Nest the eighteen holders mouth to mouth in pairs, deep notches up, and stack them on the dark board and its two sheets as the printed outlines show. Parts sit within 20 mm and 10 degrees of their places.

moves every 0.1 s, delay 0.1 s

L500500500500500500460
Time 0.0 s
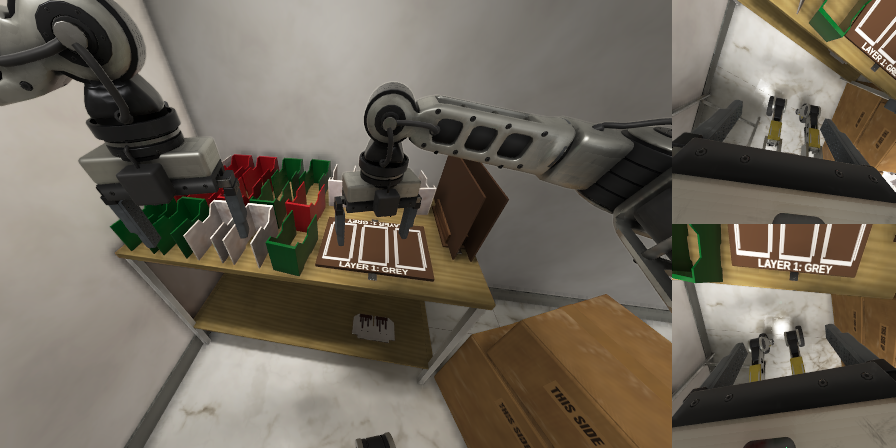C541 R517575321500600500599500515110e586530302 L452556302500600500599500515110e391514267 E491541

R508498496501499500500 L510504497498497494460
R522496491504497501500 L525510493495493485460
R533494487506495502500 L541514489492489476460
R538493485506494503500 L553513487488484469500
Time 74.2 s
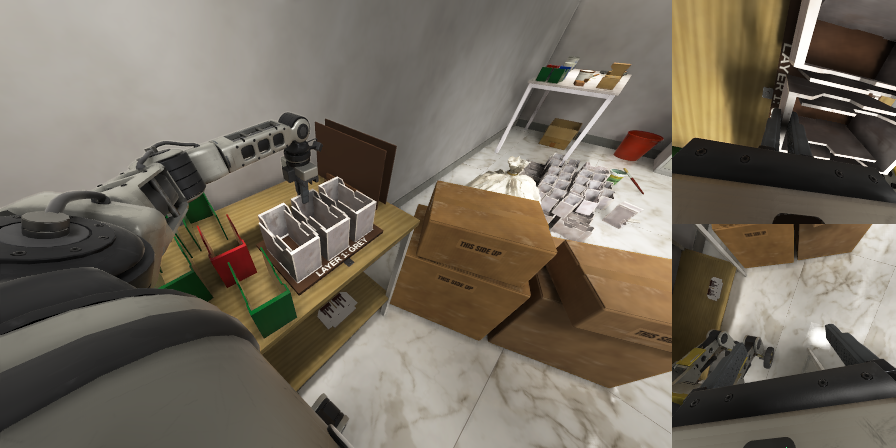C543 R607561214512592537595500470110e585541130 L475606384500600500566500425019e430551327 E538543

hold
L500499500
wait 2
R500498500 L500498500
R500493500e500493500 L500493500e500491500
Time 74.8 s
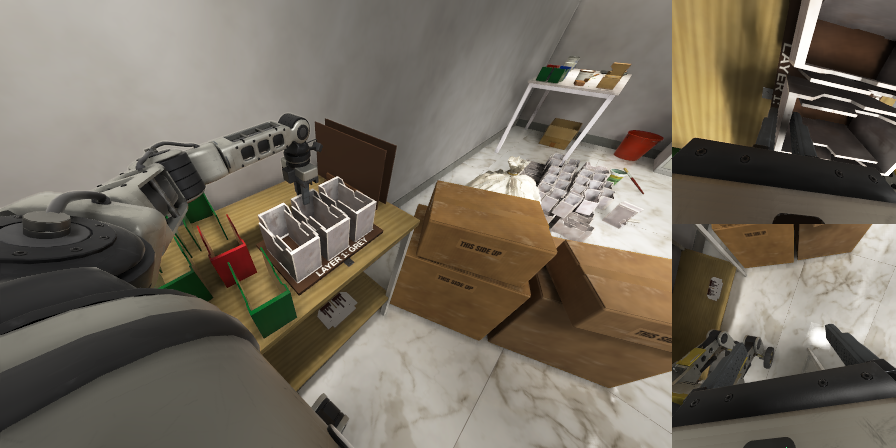C543 R606560214512592537595500470110e585541130 L475605384501600500566500425019e430551327 E538543

R500486500e499485500 L500485500e500483500
R500479500e499478499 L500479500e500477500
R500474500e501476500 L500475500e500476501
R500473500e503477501 L500473500e500476501
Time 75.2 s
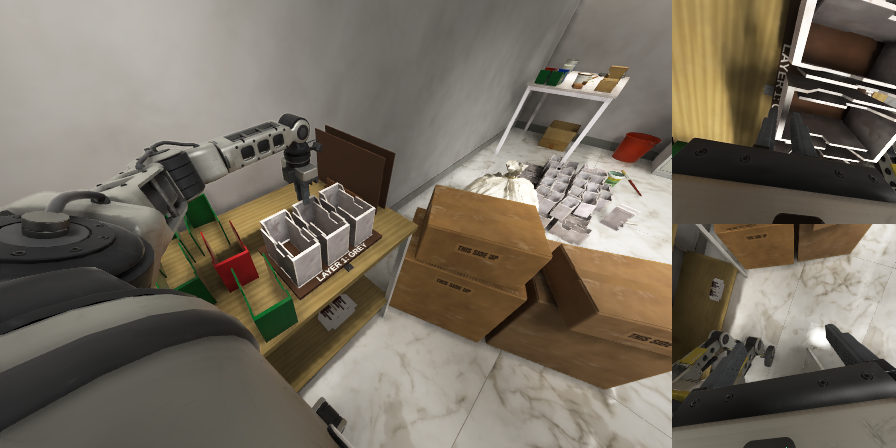C543 R607560214512592538595500470110e585543130 L475606384501600500566500425019e430552327 E538543

R500476500e502478501 L500475500e500478500
R500478500e500478500 L500479500e500479500
R500479500e500479500 L500480500e500479500
R500480500e500480500 L500480500e500479500
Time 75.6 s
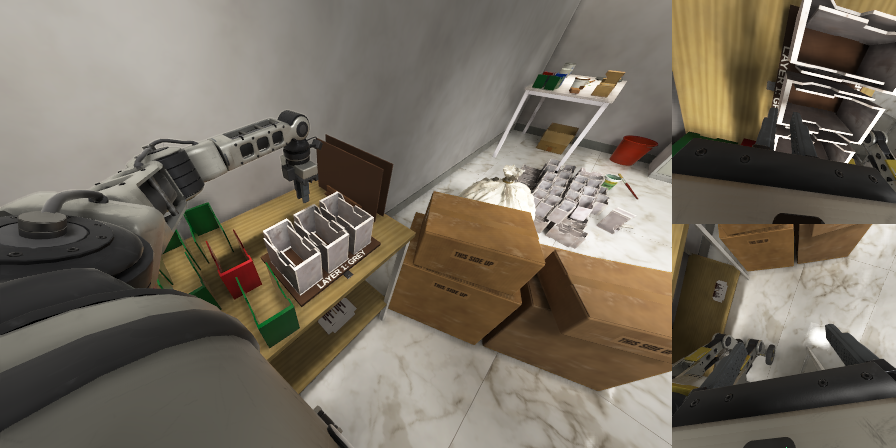C543 R606559214512592537595500470110e586541131 L475604384501600500566500425019e430550328 E538543

R500481500e500480500 L500480500e500480500
R500482500e500481500 L500481500e500481500
R500483500e499482500 L500483500e500482500
R500487500e497482498 L500487500e501483500
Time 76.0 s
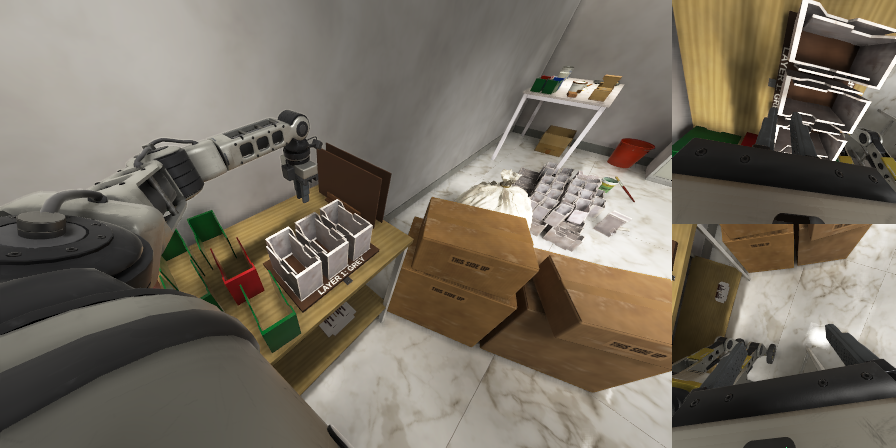C543 R606559214512592537595500470110e586542131 L475604384501600500566500425019e430550328 E538543

R500493500e497488498 L500494500e501490500
hold
R500500500
hold
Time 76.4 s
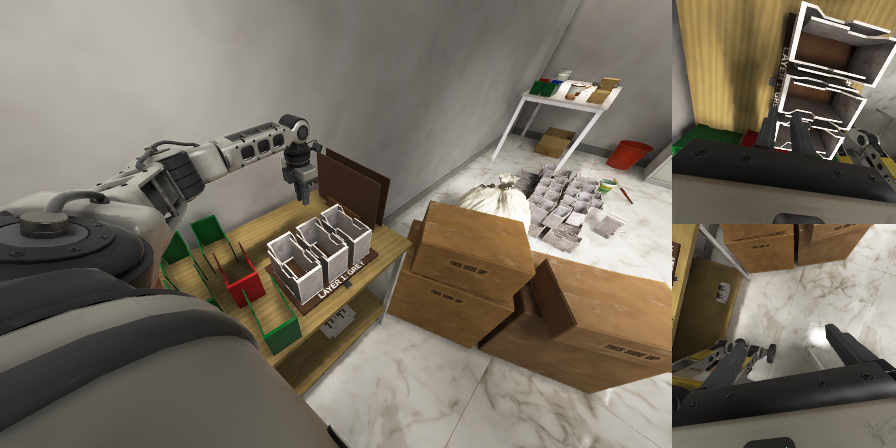C543 R606561214512592537595500470110e585541130 L475606384501600500566500425019e430550327 E538543

hold
L497497498498509497500
L493495497496518495505
L488494495495526493500
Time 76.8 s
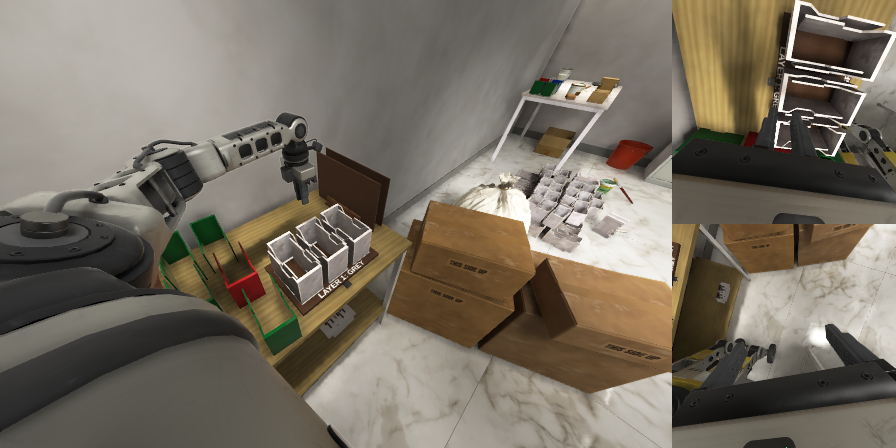C543 R606561214512592537595500470110e585541130 L474605384504600497556495417024e429549327 E538543

L486493494494532491500
L484491494495535489500
L484490493496536487500
L483490493497535486500
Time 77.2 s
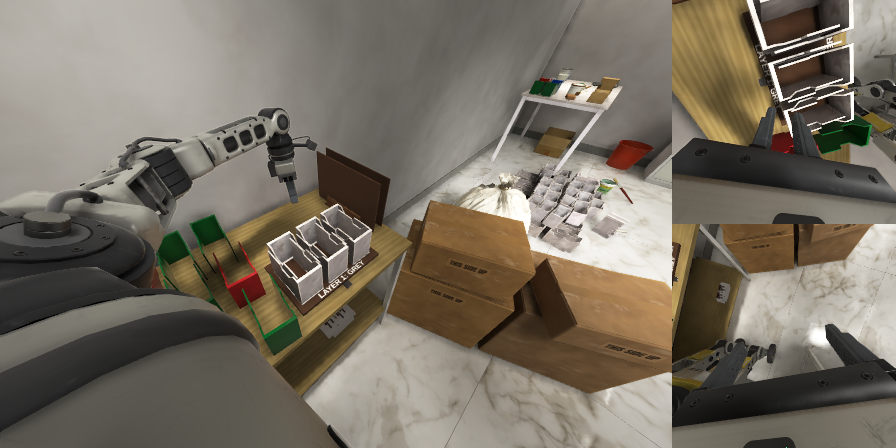C543 R606561214512592537595500470110e585541130 L467601381515598484508483402024e425548326 E538543

L483491493498535486500
L483490494499534485500
L484490493500533483500
L486491494501532483500
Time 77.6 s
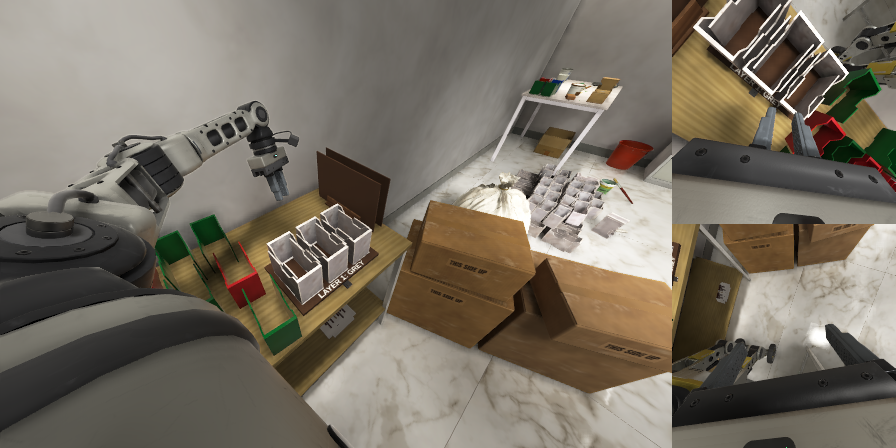C543 R606561214512592537595500470110e585541130 L461597378525593473462484409024e423547325 E538543

L487492494502529484500
L490493496501522487500
L492495497501515491500
L497498498501508495500
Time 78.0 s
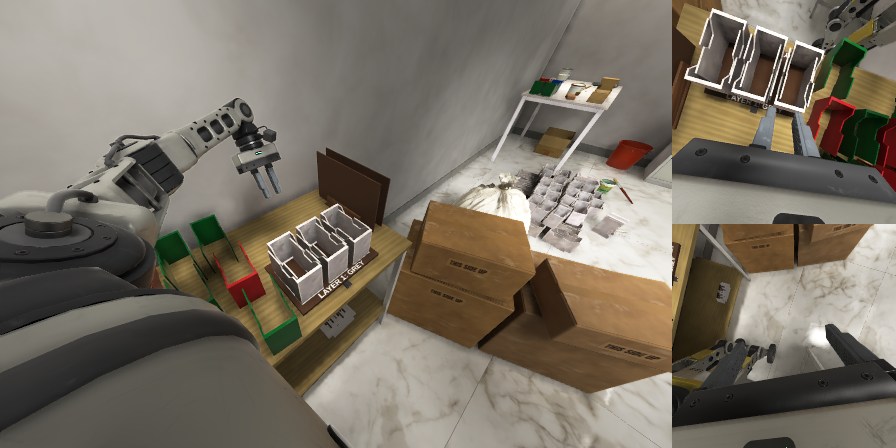C543 R606561214512592537595500470110e585541130 L456594376533587464429498430024e423546325 E538543

hold
hold
hold
B500500495
B500500481
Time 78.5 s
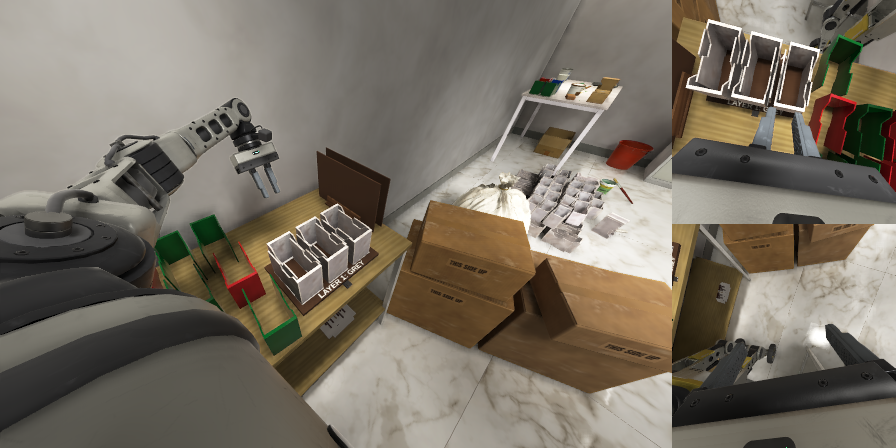C543 R606561214512592537595500470110e585541130 L455594376534587463426500433024e424546325 E538543

B500500463
R501500499 L502500500500501500500 B500500451
B500500450
B500500460
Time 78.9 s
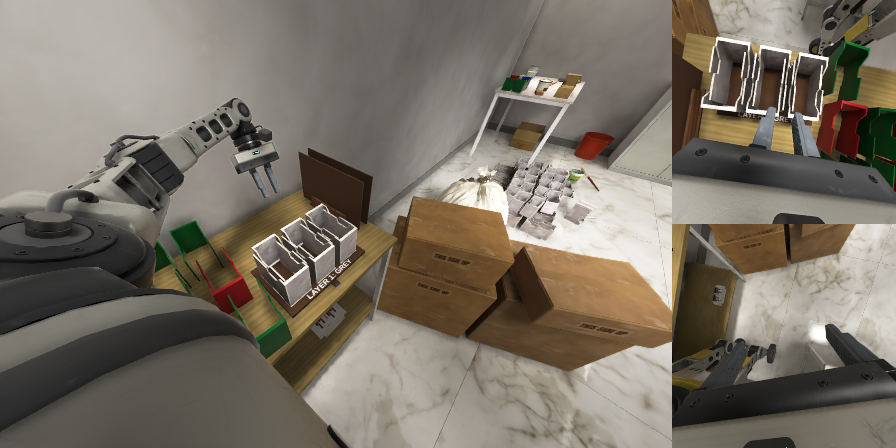C543 R607561214512592537595500470110e583541128 L455594376534586463425500434024e426547327 E538543

R499500500 B500500479
L498500500 B503500495
R500500501 B512500502
L499500501 B523500501
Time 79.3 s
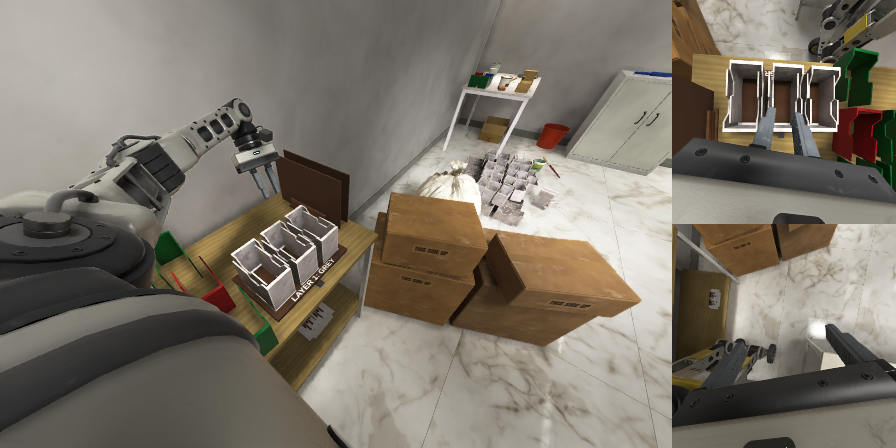C543 R606561214512592538595500470110e585541130 L455594376533587463425500434024e424547326 E538543

B534500500
B543500500
R500500501 B551500500
B557500499
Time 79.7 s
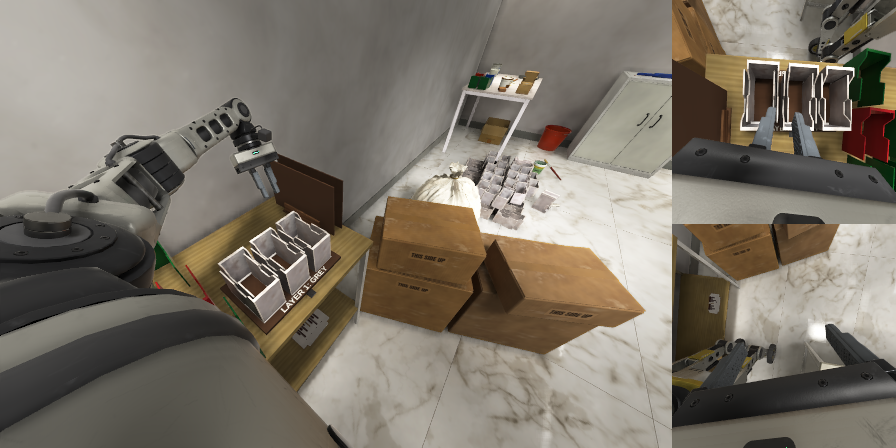C543 R607561214512592538595500470110e585541130 L455594376534587463425501434024e424546326 E538543

B562500499
B566500500
B568500500
B567500500
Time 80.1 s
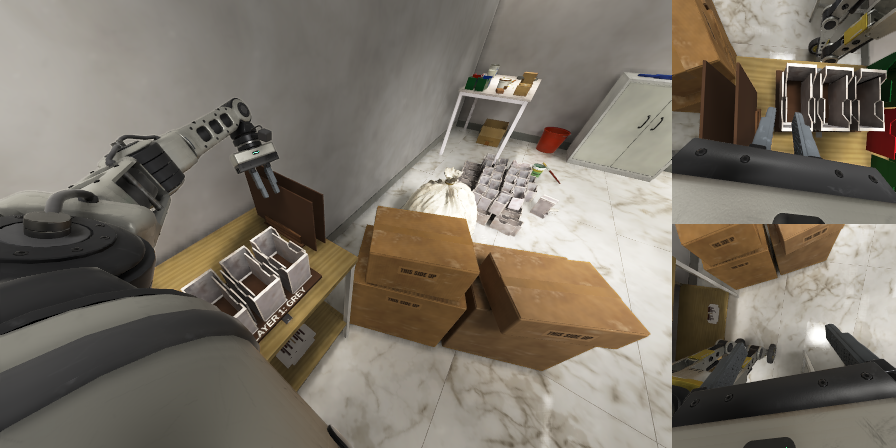C543 R607561214512592538595500470110e585541130 L455594376534587463425501434024e424546325 E538543

B565500500
B561500500
B556500499
B549500499
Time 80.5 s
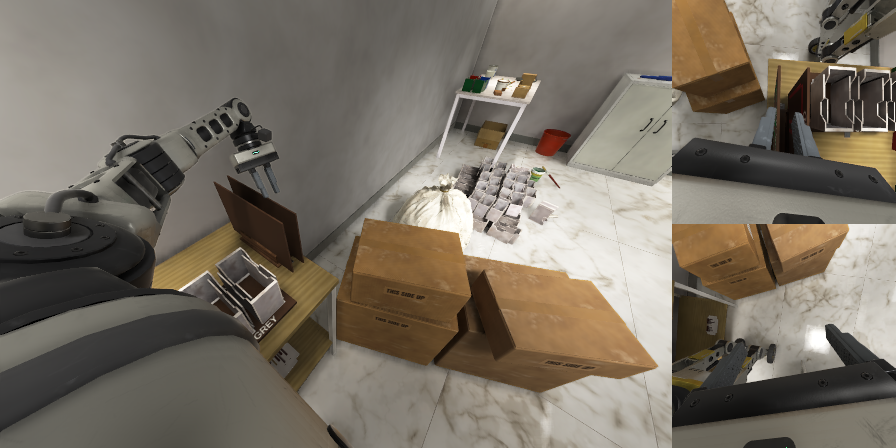C543 R607561214511592537595500470110e587541132 L455594376534587463425500434024e425546327 E538543

B540500500
B530500500
B520500500
B510500500
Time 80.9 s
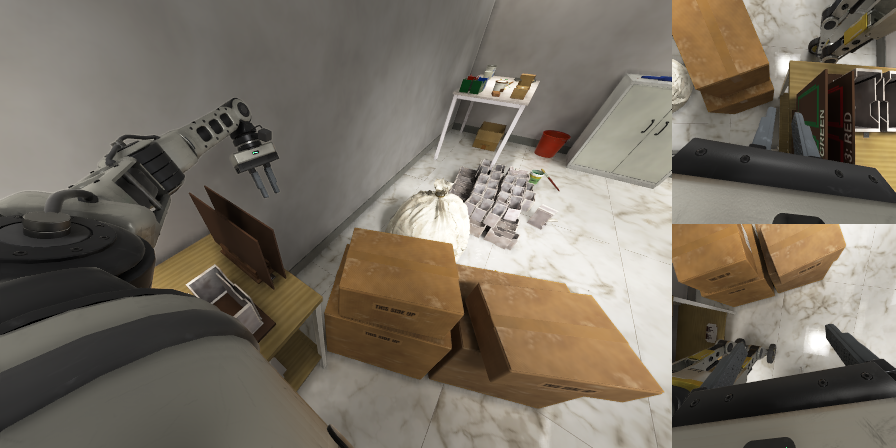C543 R606561214511592537596500470110e585541130 L455594376533586463425500434024e423546325 E538543

B502500508
B499500523
L499500499500499500500 B500500541
R500500502 L499501500 B501500551
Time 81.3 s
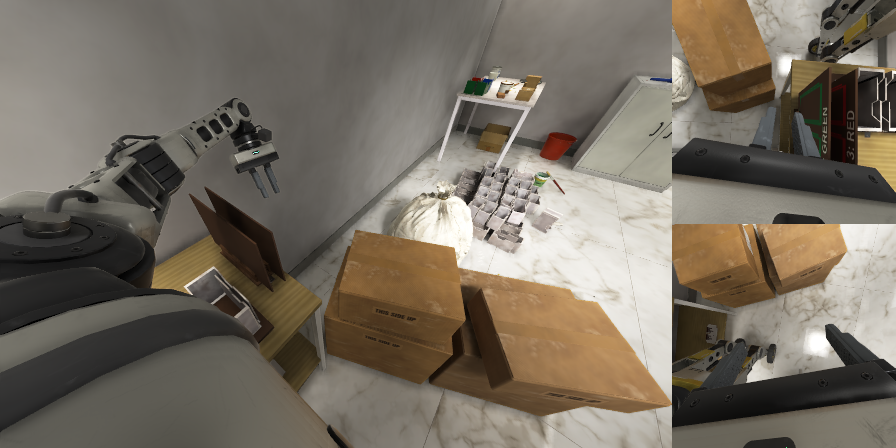C543 R607561214511592537595500470110e585541130 L455594376534587463425500434024e424546326 E538543

B501500550
B500500538
B500500519
R500500499 L501499500
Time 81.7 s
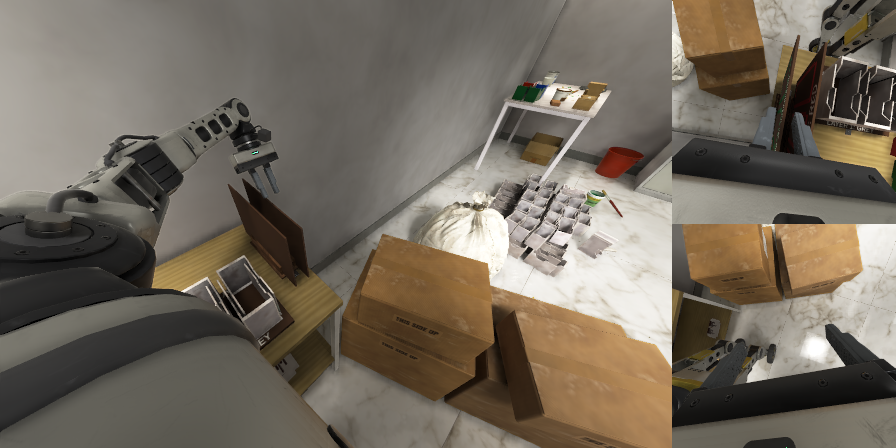C543 R607561214512592537595500470110e586541130 L455594376534586463426500433024e423546325 E538543

R500500499
R500500499 L501500500
hold
hold
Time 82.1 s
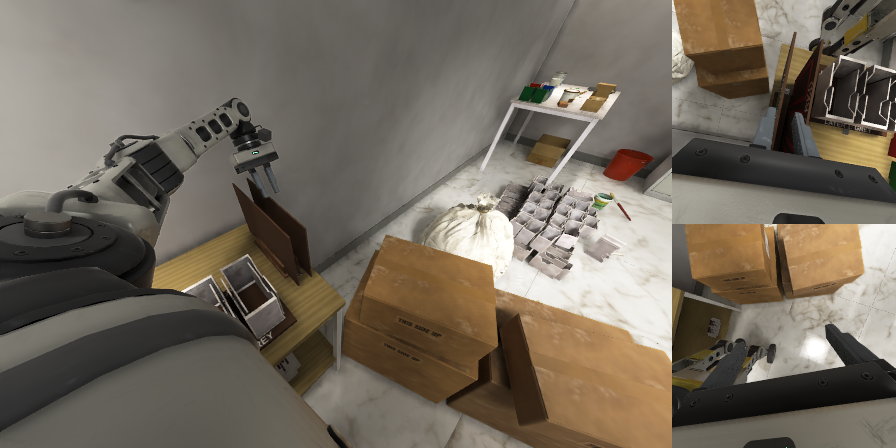C543 R606561214512592537595500470110e585541130 L455594376534587463426500433024e423546325 E538543

hold
L501509503
L501518505500501500500
L501523504
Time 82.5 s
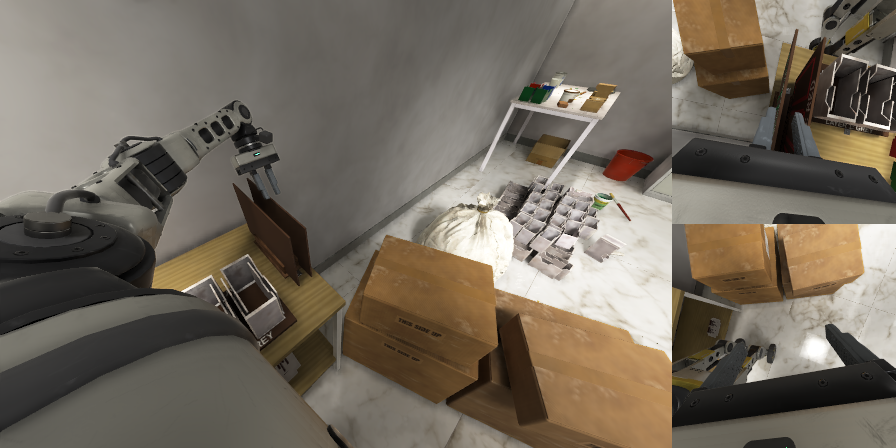C543 R606561214512592537595500470110e585541130 L455598377534586463425500433024e426548326 E538543

L500523502
L499517501
L500510500
L500505500
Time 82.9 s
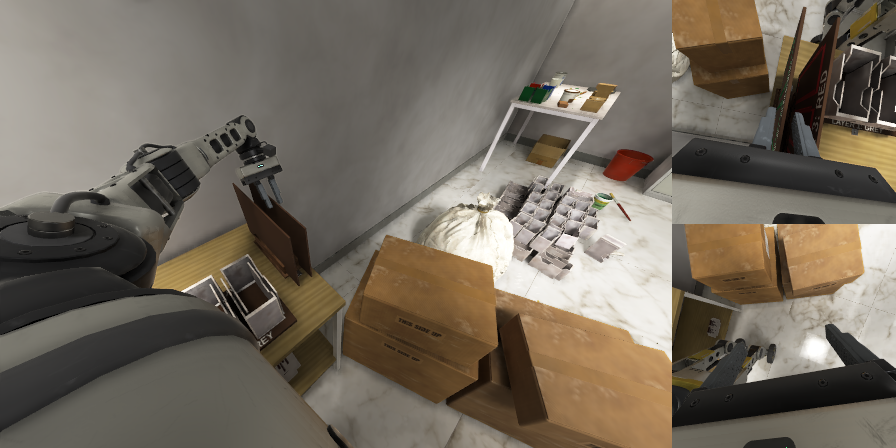C543 R606561214512592537595500470110e585541130 L455605377534586462425500434024e428550327 E538543

L500503500
hold
hold
L500500500500500500476
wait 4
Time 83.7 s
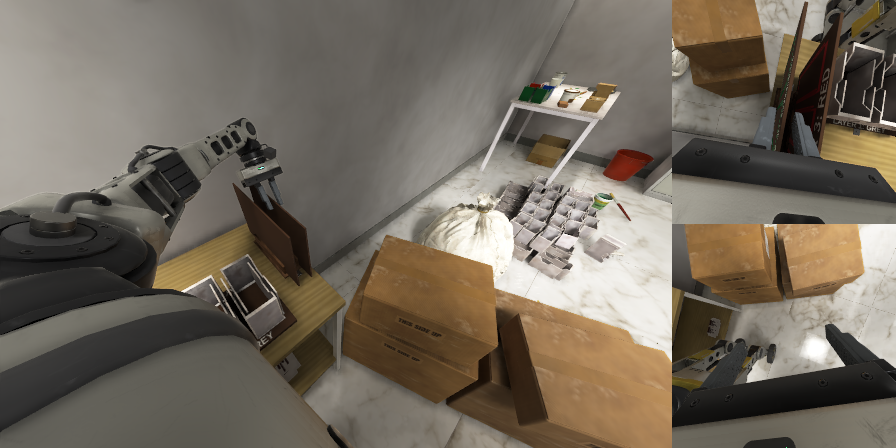C543 R606561214512592537595500470110e585541130 L455606377534587463425500434024e428551327 E538543

hold
hold
hold
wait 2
L500490500
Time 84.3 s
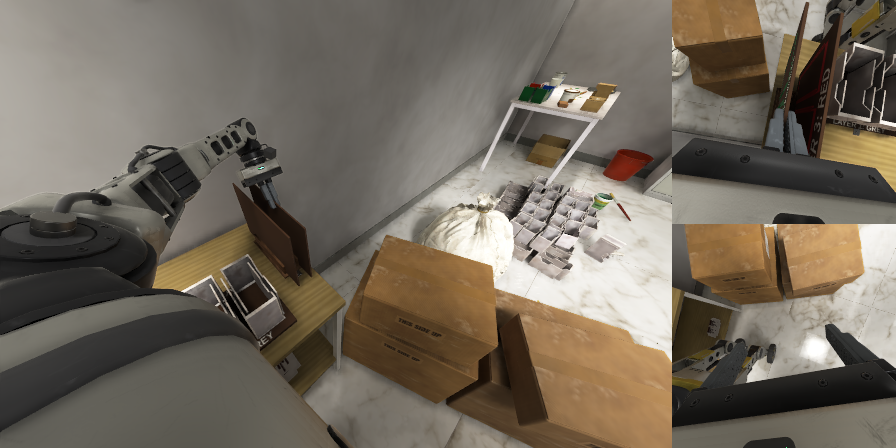C543 R606561214512592537595500470110e585541130 L455606377534586463425500434005e428551327 E538543

L500479500
L500468500
L500461500
L502454498
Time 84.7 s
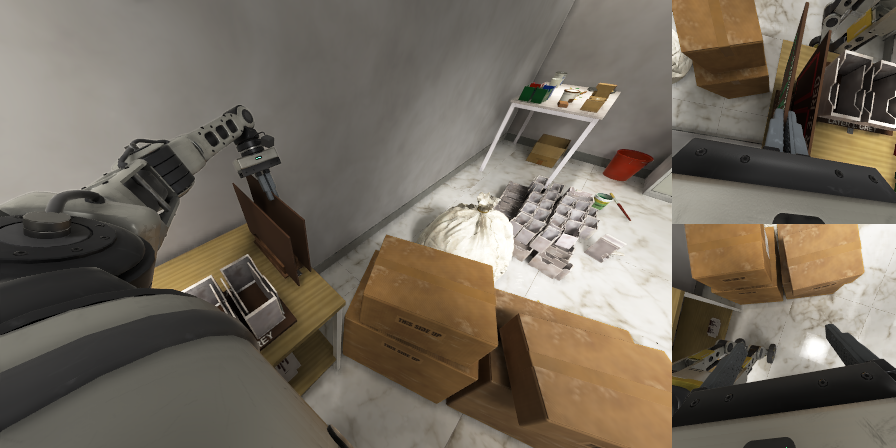C543 R606561214512592537595500470110e585541130 L455596377533587463425500434005e427548326 E538543

L504448495
L507446491e490480498
L508447489e487471496
L509452488e488468497
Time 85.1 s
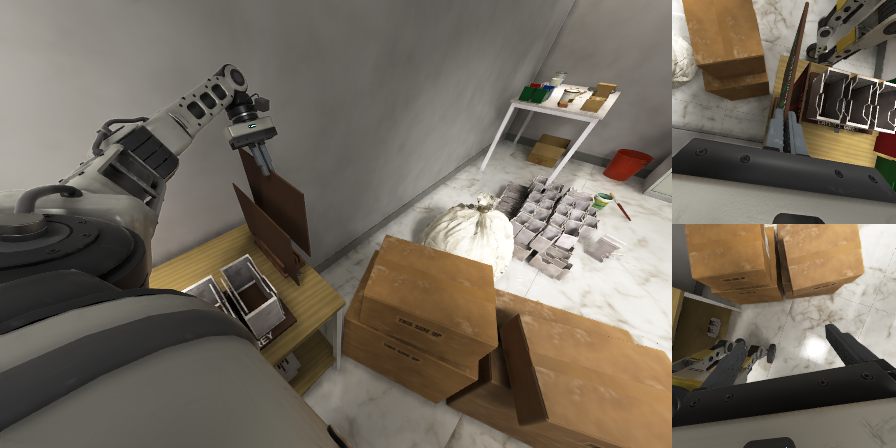C543 R606560214512592537595500470110e585541130 L458571374533587463425500434005e422538326 E538543

Re500500500 L508456488e491471496
Re500501500 L508459488e493472495
L508460487e494472494
L507461485e493474492
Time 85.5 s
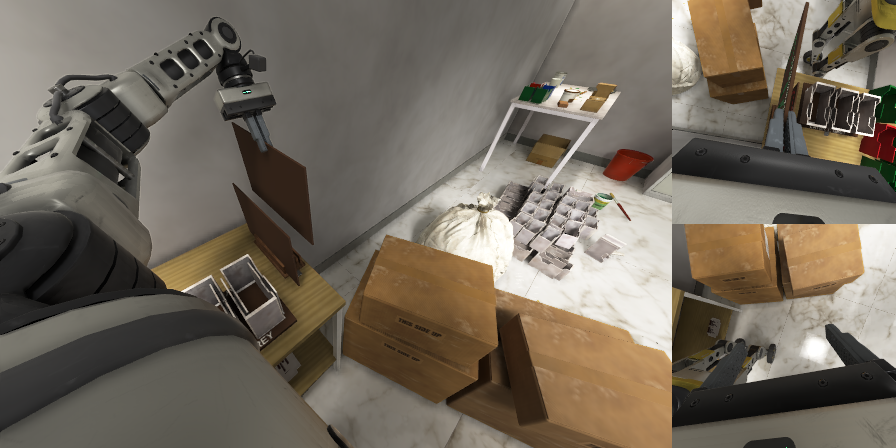C543 R606561214512592537595500470110e585541130 L461554368533586462425500434005e418525324 E538543

L504468474e484485487
L501477463e475499481
L499488462e476506482
L499495470
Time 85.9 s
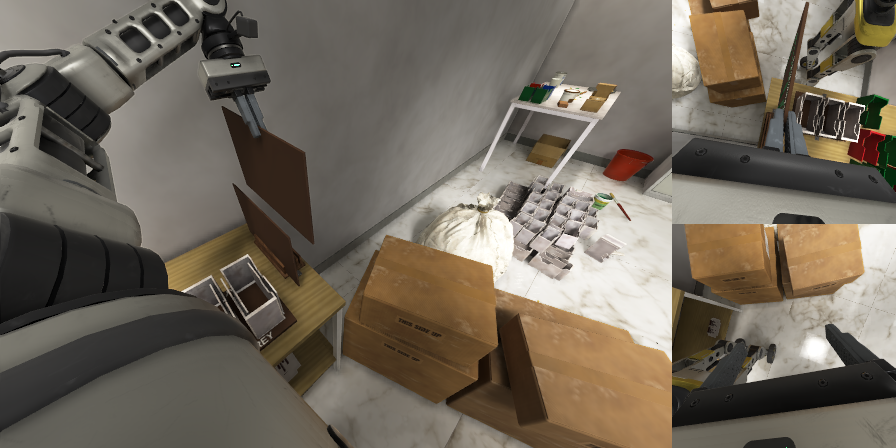C543 R607561214512592537595500470110e585541130 L462544355533587463425500433005e410523317 E538543

L499498484
L499499495
hold
hold
B500500496
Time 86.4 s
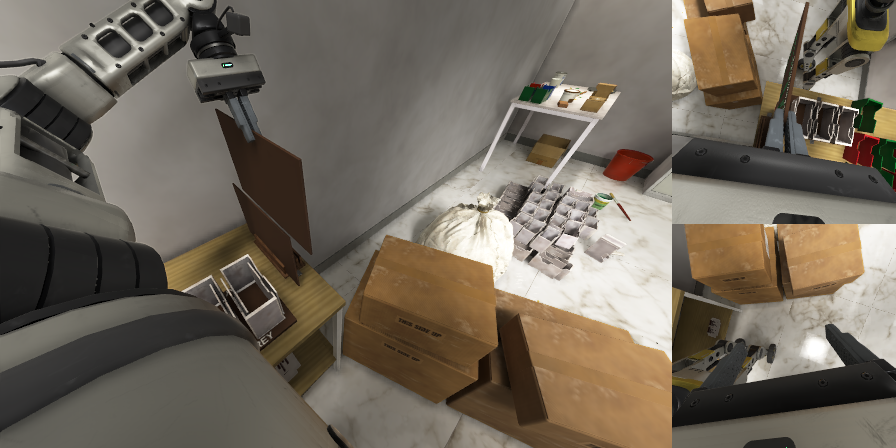C543 R606561214512592537595500470110e585541130 L462544350534586462425500434005e407524315 E538543

B500500482
L501499500 B500500464
L502499500 B500500451
R500500498 B500500449
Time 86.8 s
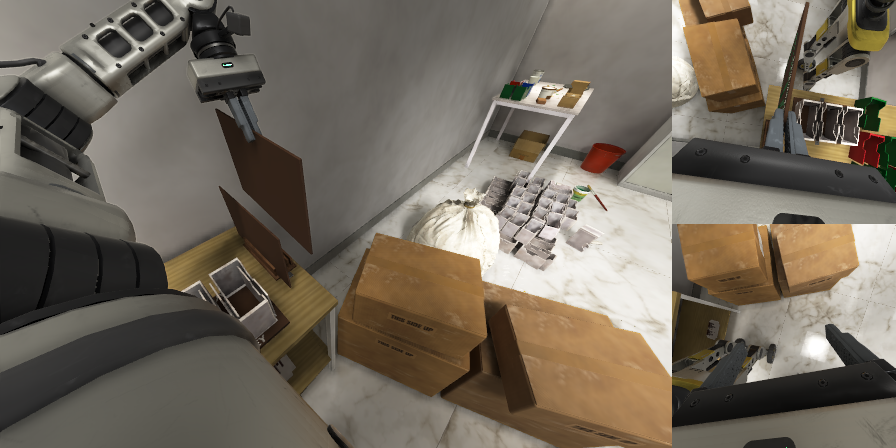C543 R607561214512592537595500470110e587541132 L462544351534586463425500434005e406524314 E538543

R500500499 B500500458
B500500475
B497500492
R500500501 L498499500 B488500501
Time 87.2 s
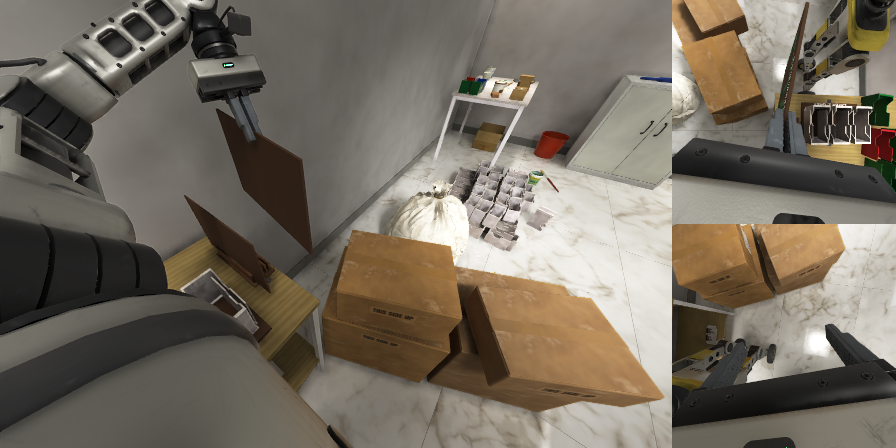C543 R606561214512592538596500470110e585541130 L462544351533586463425500434005e407524315 E538543

L498499499 B475500502
B462500500
B452500499
B444500499
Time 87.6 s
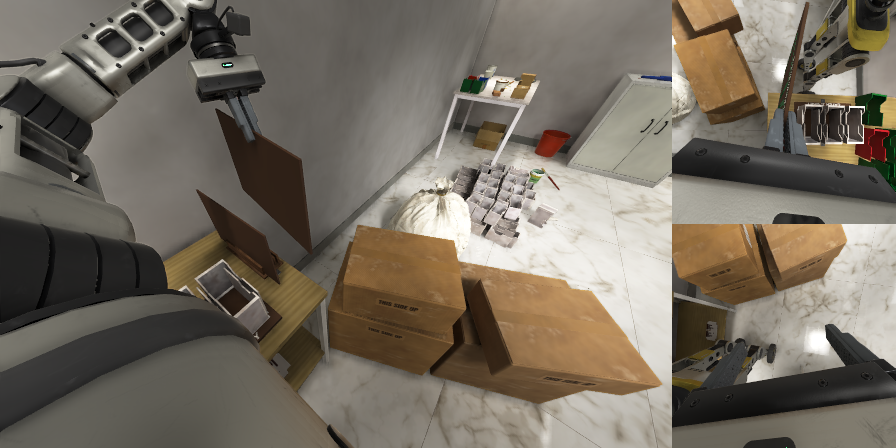C543 R607561214511592537596500470110e587541132 L462544350533586462425500434005e409524317 E538543

B439500500
B437500500
B438500500
B442500499
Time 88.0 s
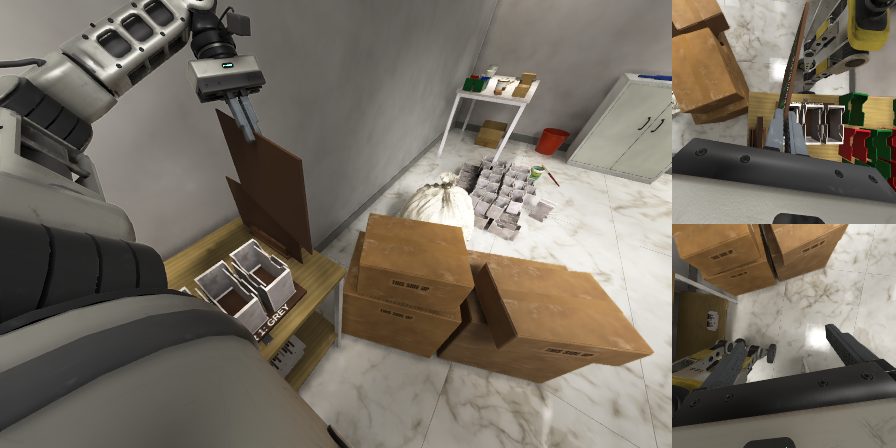C543 R607561214512592537595500470110e585541130 L462544351534586463425500434005e408525315 E538543

B449500499
B458500500
B469500500
B481500500
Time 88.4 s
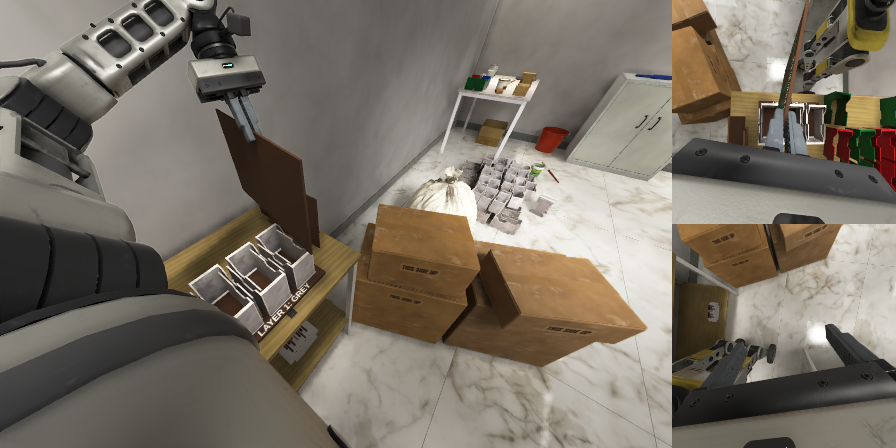C543 R607561214512592538595500470110e587541132 L462544351534586463425500434005e409525317 E538543

B493500501
B500500507
B502500517
B501500529
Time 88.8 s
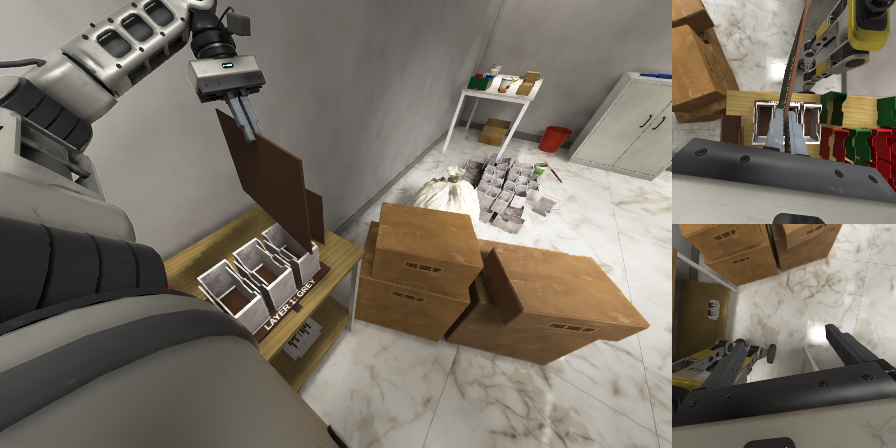C543 R606561214512592537595500470110e585541130 L462544350533587463425500434005e407524315 E538543

L498499499 B499500539
R499500500 B499500548
L499499500 B499500556
R500500501 L499499500 B500500564
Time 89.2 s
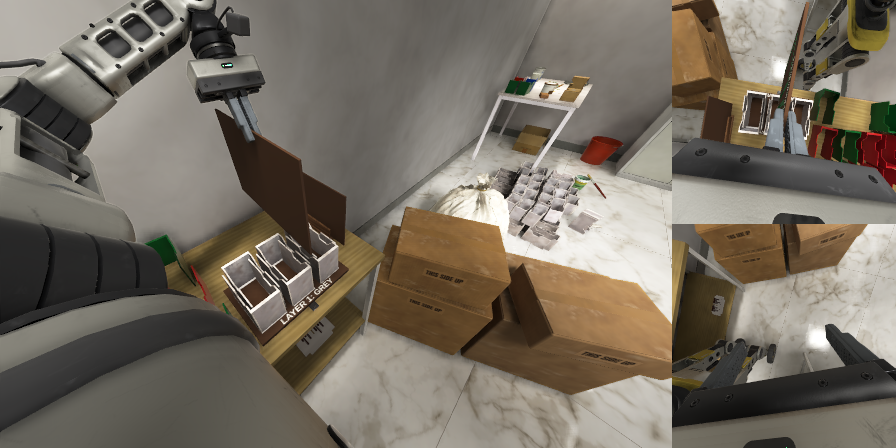C543 R606561214512592537595500470110e583541128 L462544350534586463425500434005e409525317 E538543

B500500570
B500500574
R500500500 B500500577
B500500579
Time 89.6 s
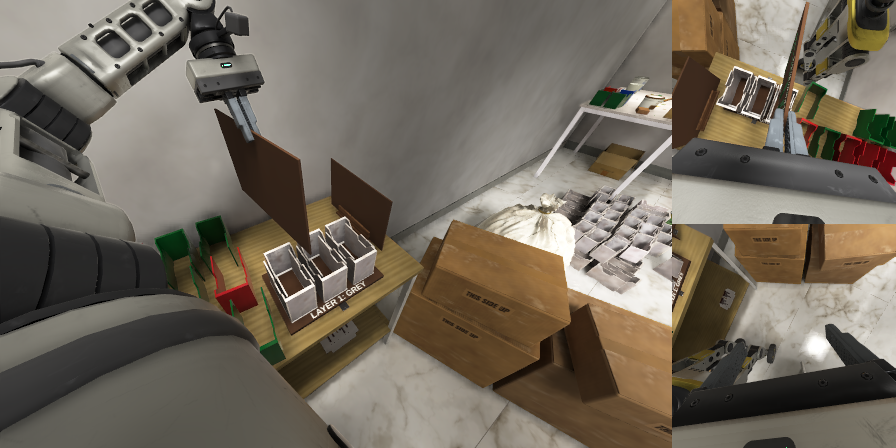C543 R606561214511592537596500470110e583541127 L462544350534586463425500434005e410525318 E538543

B500500580
B500500578
B500500575
B500500570
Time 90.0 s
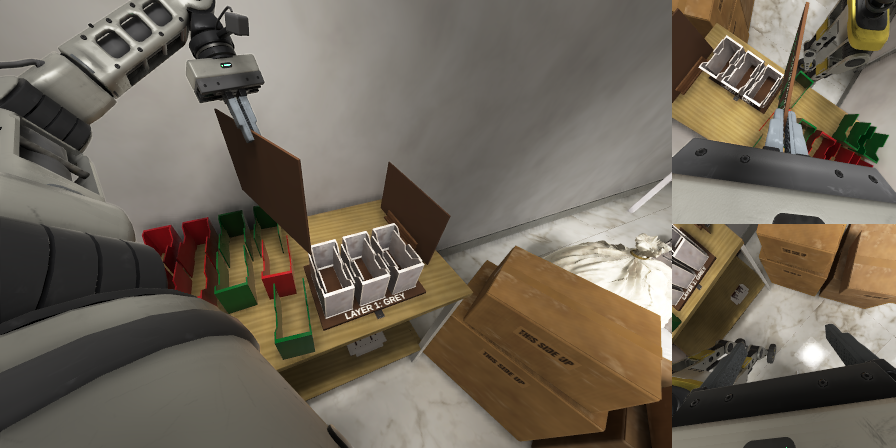C543 R606561215511592537595500470110e586541130 L462544350534586463425500434005e407525315 E538543

B500500564
B500500557
B500500549
R500500499 B500500540
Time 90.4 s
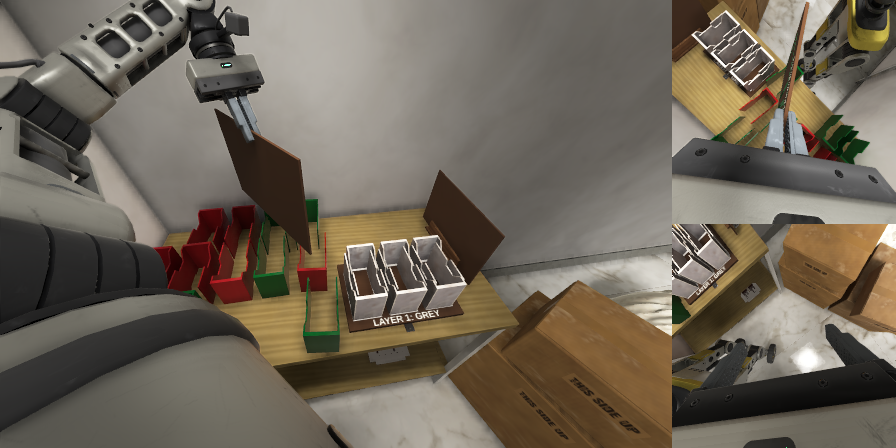C543 R606561214512592537595500470110e584541128 L462544350534586463425500434005e409525317 E538543

L501499500 B500500530
B500500519
L501499500
R501500499 L501499500
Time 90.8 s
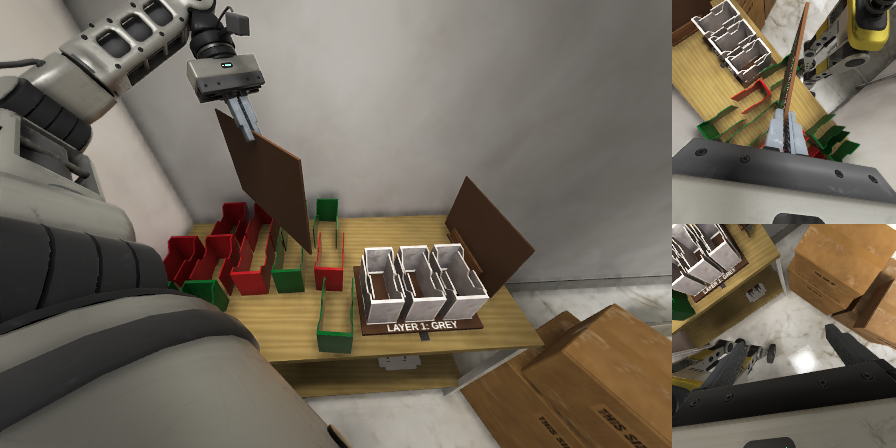C543 R606561214512592537595500470110e586541130 L462544350534586463425500434005e407525315 E538543

L501499500
R500500499
hold
hold
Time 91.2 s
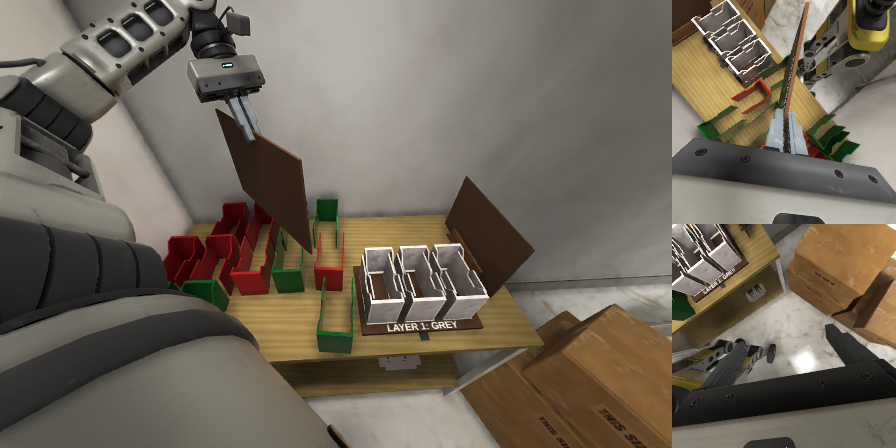C543 R606561214512592537595500470110e585541130 L462544351534586463425500434005e407524315 E538543

hold
L513507499505498499500
L527515497511495498500
L537520496514493498500
L541522495516492497500
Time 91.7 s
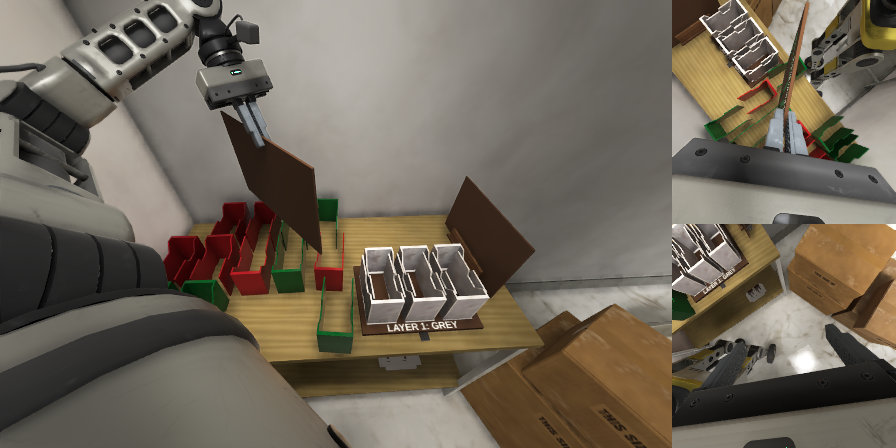C543 R606561214512592537595500470110e585541130 L470548350537589474429509431005e405527313 E538543

L543524495517492497500
L544524494517492496500
L544525493517492496500
L544525492517492495500
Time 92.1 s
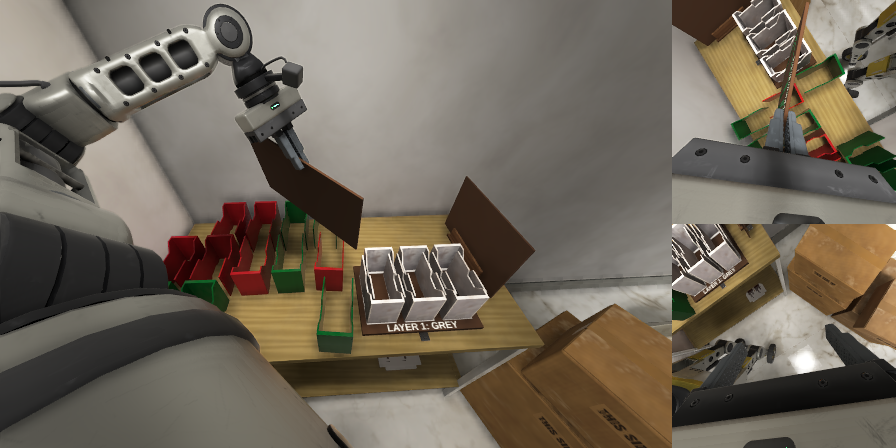C543 R606561214512592537595500470110e585541130 L488559348543590502438530427005e404528313 E538543

L544524491517492495500
L543524490517493495500
L543525488517493495500e523491520
L542526486517493494500e533491525
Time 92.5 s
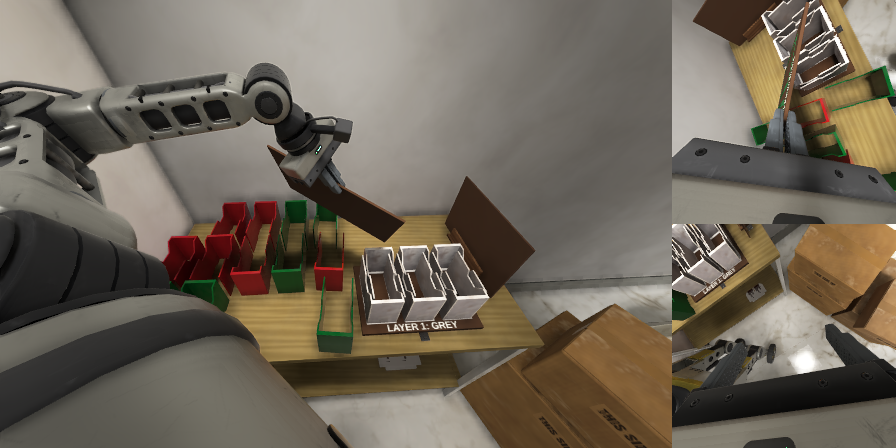C543 R606561214512592537595500470110e585541130 L504569344546585526448550430005e408527316 E538543

L541526485518494493500e544495529
L541528484517495493500
L540528483517494493500
L539528482517494492500
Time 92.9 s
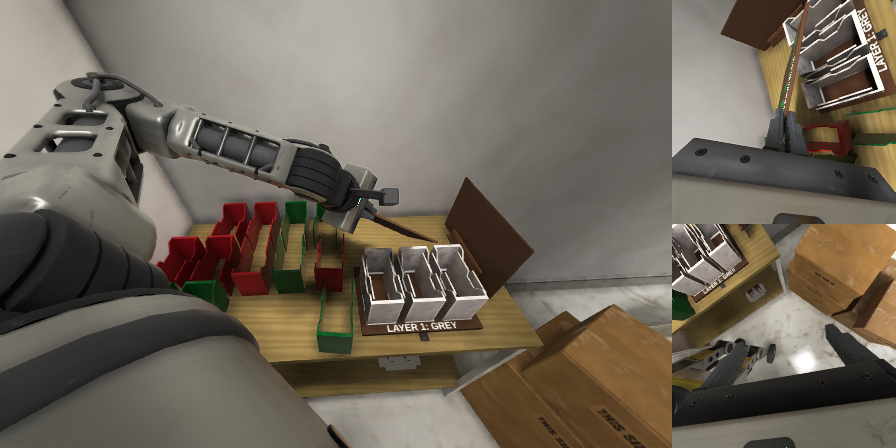C543 R606561214512592537595500470110e585541130 L522582338549570551460570441005e427527329 E538543

L539526481517495492500e576532514
L537526480517495492500e577538503
L535525480517495492500e571541493
L532524479517496491500e564542483
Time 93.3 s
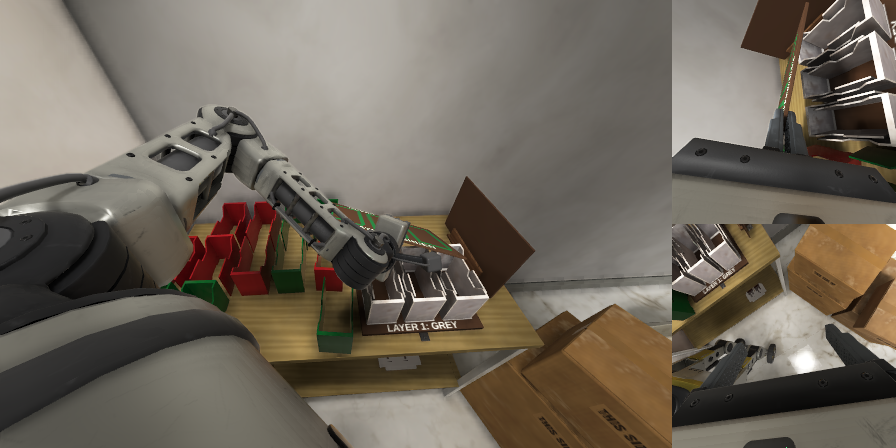C543 R606561214512592537595500470110e585541130 L540595329550546573476589461005e467544334 E538543

L531523478517496491500
L530523478517496491500
L530523478517496492500e537548464
L529523477516496492500e524552459
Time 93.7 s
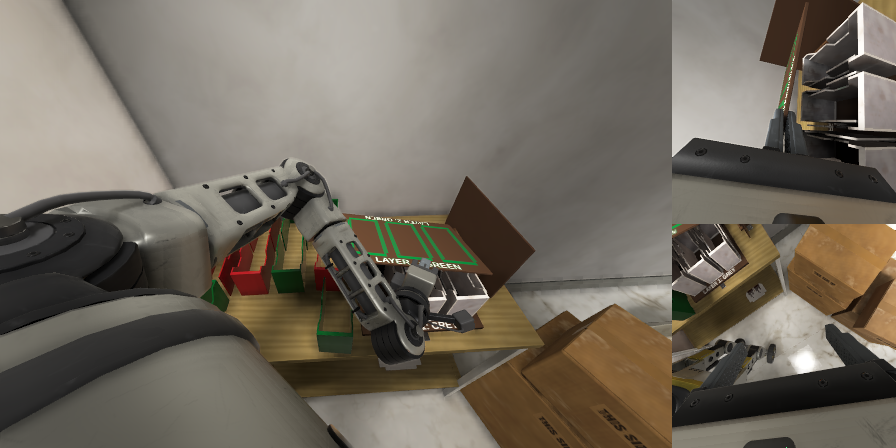C543 R606561214512592537595500470110e585541130 L554605320549519585491598483005e488564321 E538543

L525523479513497494500e515547458
L521522483509498496500e509537462
L513518490e503525474
L506513495502500500500e499514486
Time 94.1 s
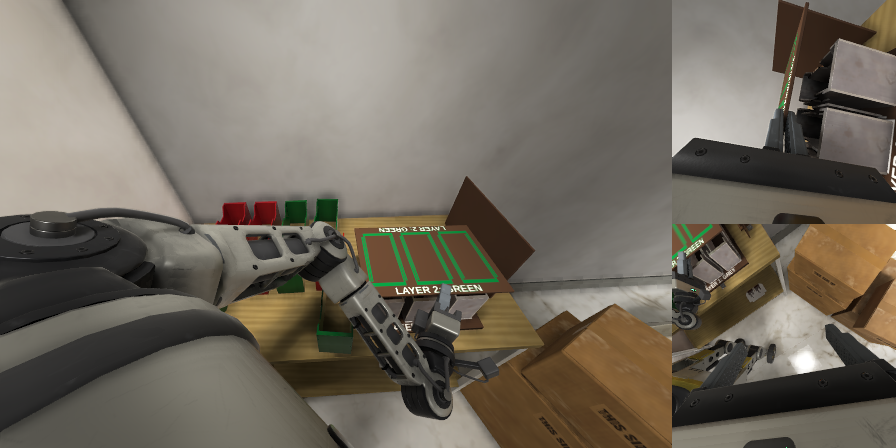C543 R606561214512592537595500470110e585541130 L563614313546501589500600498005e492578308 E538543

L503507499
L502503500
hold
hold
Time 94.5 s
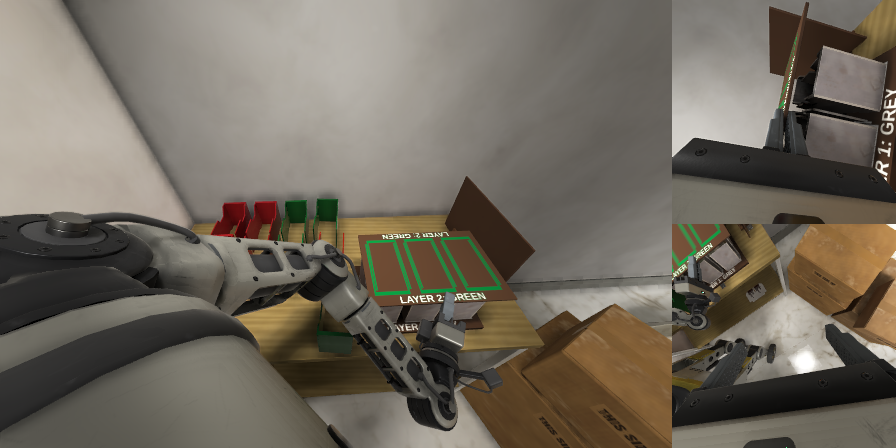C543 R606561214512592537595500470110e585541130 L565618311546501589500600499005e492582303 E538543

hold
L497507500502500501500
L496514499503499501500
L497517498
